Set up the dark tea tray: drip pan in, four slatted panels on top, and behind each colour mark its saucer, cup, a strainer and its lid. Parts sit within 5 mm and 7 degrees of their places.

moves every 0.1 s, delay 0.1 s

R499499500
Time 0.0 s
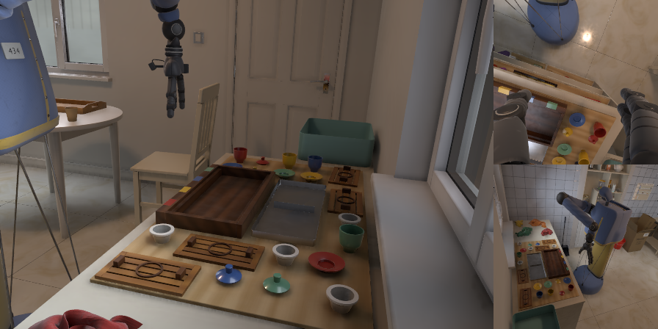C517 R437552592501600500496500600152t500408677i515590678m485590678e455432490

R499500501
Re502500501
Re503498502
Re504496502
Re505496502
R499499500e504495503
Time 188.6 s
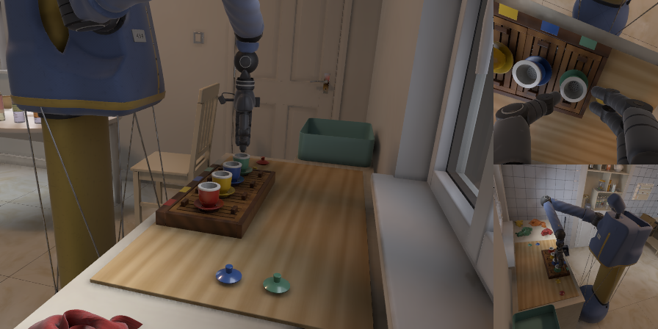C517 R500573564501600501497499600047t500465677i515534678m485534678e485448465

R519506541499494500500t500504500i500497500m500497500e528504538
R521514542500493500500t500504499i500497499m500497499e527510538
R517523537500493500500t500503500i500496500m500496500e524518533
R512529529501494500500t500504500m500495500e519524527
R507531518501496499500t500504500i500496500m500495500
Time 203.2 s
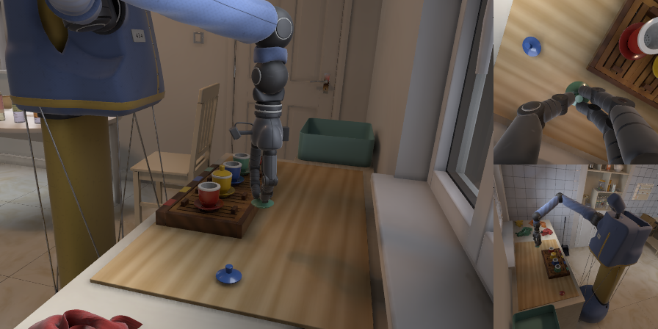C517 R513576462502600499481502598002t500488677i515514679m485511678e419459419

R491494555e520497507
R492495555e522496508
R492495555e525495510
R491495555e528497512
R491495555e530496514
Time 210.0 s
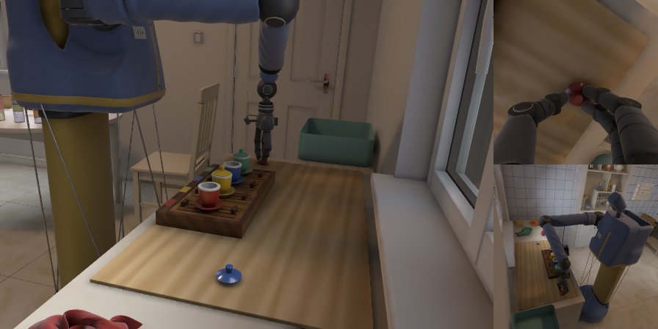C517 R520602622501600500481500598023t500477677i515522678m485522678e516468526

hold
R500498501
hold
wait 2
Rt500507500i500494500m500494500
hold
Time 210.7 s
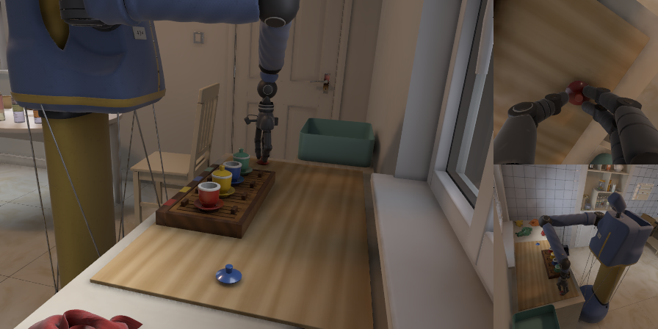C517 R520601622501600501481500598023t500477677i515522678m485522678e516468525

Rt500507500i500494500m500494500
Rt500507500i500494500m500494500
Rt500507500i500494500m500494500
Rt500507499i500494499m500494499
Rt500501499i500499499m500494499
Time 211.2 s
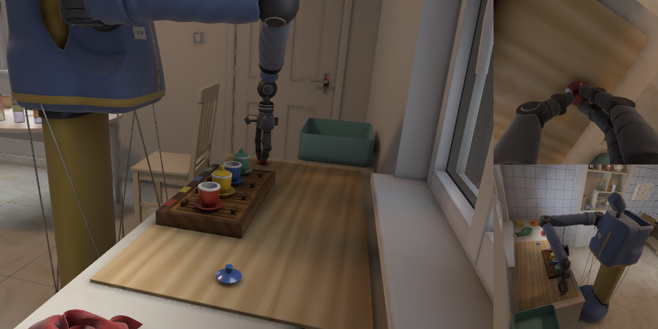C517 R520601622501600501481500598004t500487678i515514679m485513679e516468525

Rt500504498i500496498m500498499
Rt500505498i500495498m500498499
Rt500506498m500499499
hold
Rm500498499
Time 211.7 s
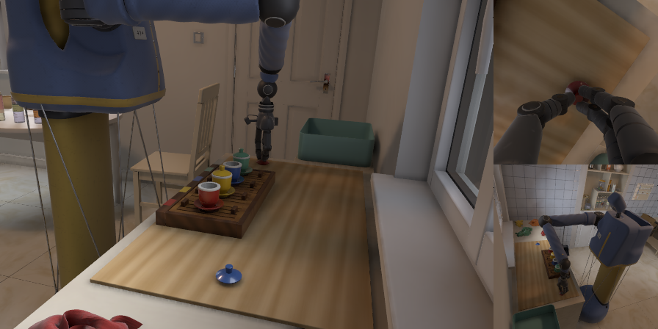C517 R520601622501600501481500598002t500488677i515514679m485512678e516468525

R499494501
R499485501
R499473499
R497462496
R495455489e494469486
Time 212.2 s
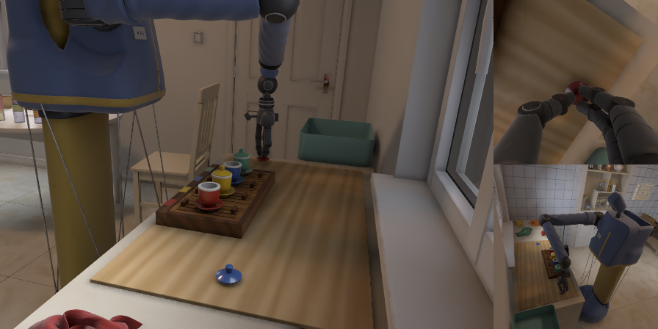C517 R520593622502600501481500598002t500488677i515514679m485512678e515462523

R494452481499501500500e491464477
R491455472e487467467
R488463462499500501500e484475459
R486472455e481480453
R484481452e479487451
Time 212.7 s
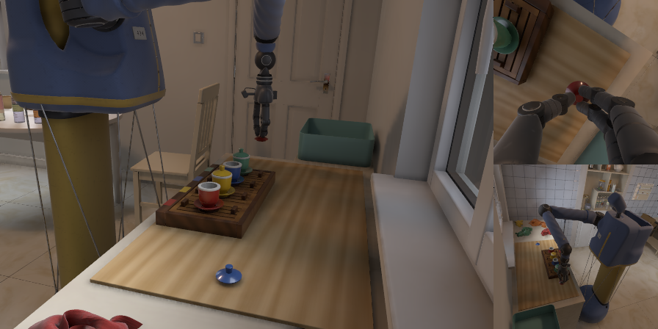C517 R516573609502600500481500598002t500488677i515514679m485512678e509447509

R483488449e476492448
R483493448e474496448
R483496448e471498447
R483497448e468498447
R483497448e465499447
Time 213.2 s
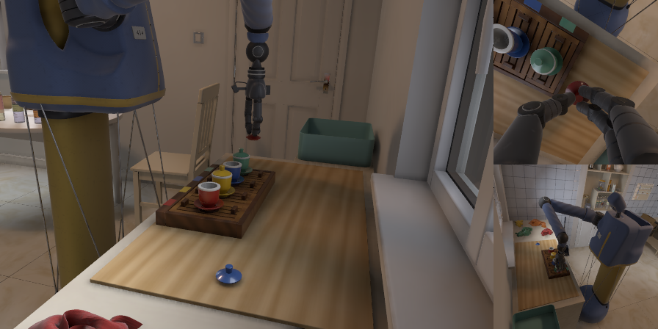C517 R508567581502600500481500598002t500488677i515514679m485512678e496442482

R483496449e463501450
R483496448e459501450
R483496448e456502451
R483496448e452504451
R483497448e449505453
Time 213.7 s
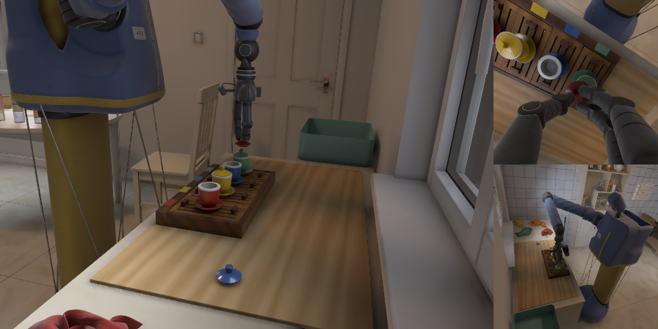C517 R498565550502600500481500598002t500488677i515514679m485512678e469442450

R483497448e446505456
R483496449e444505459
R483496449e442508462
R484496448e439510464
R484497448e438512468
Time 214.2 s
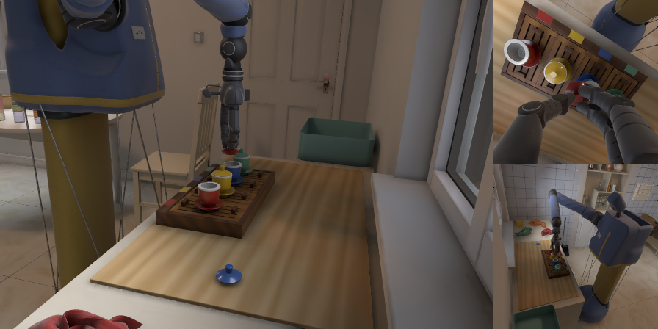C517 R490564523502600500481500598002t500488677i515514679m485512678e445445432

R484498448e437514471
R484501449e439518475
R484505451499501501500e441519478
R486511458e453519485
R490518470499500500500e468517491
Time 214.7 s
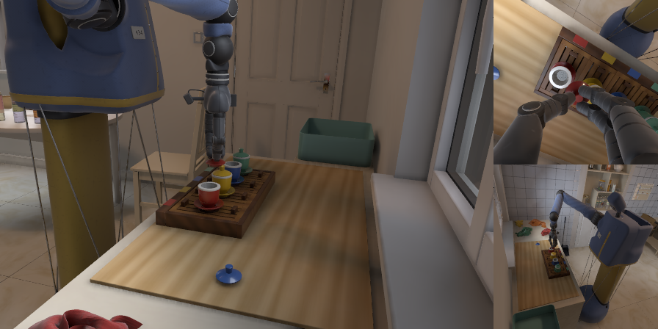C517 R481565495501600500482500598002t500488677i515514679m485512678e412452417

R495516483
R498507494
hold
hold
hold
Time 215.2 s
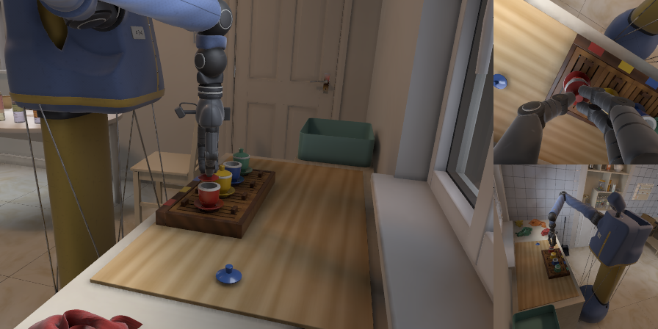C517 R479571485501600500482500598002t500488677i515514679m485512678e403457415

R499499501
hold
hold
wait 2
R499498502
hold
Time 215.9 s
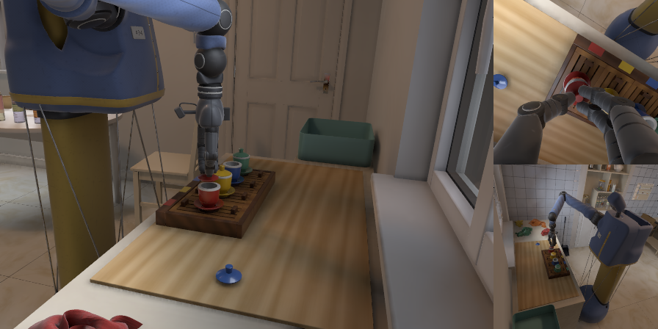C517 R479571485501600500482501598002t500488677i515514679m485512678e403457415

R499499502
hold
hold
hold
R500505500e497509500
R502511500
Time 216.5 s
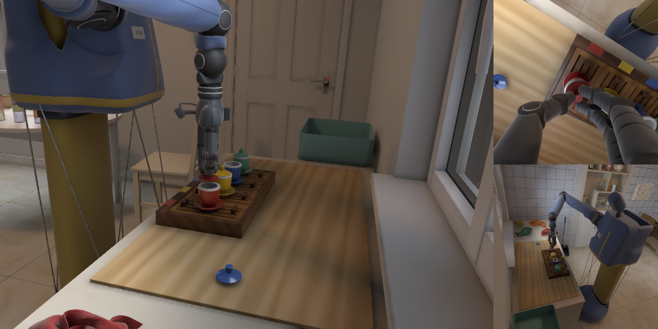C517 R479573486501600500482501598002t500488677i515514679m485512678e404458415

R501511500
R501506500
R499504501
hold
hold
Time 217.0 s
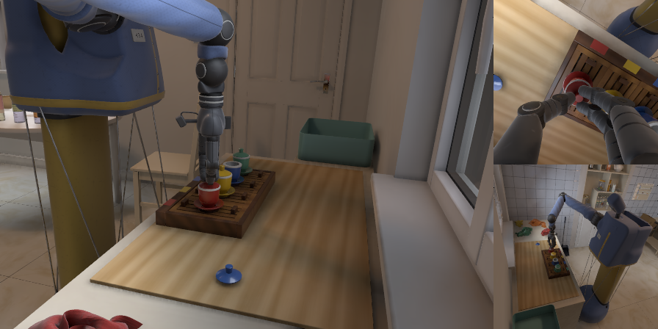C517 R479577485501600500482500598002t500488677i515514679m485512678e405460415

hold
Rt500503499i500496499
Rt500501500i500499500m500499500
Rt500499500i500501500m500501500
Rt500498500i500502500m500502500
Rt500497500i500503500m500504500
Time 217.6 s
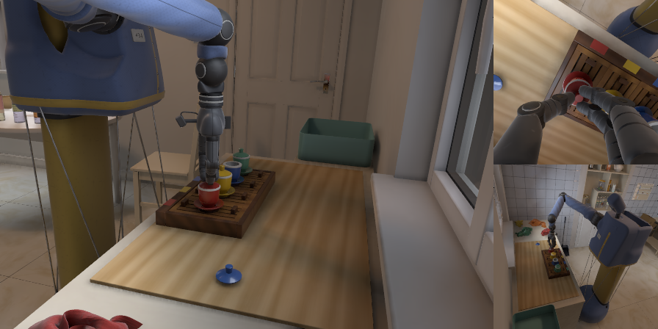C517 R479577485501600500482501598005t500487678i515515679m485513678e405460415

Rt500496500i500504500m500505500
Rt500490499i500509499m500511500
Rt500492499m500509500
Ri500503499m500504500
Ri500499500
